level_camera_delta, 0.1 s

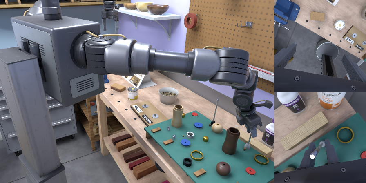R 512 577 741, 42 91 5, 12 0 -99, 23. L -170 257 1373, 0 100 0, 72 0 -69, 110. Base. Camera 725, 0 45 89, 100 -1 0

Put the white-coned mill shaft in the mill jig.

R499500499501500499477 L500500500 B500500500
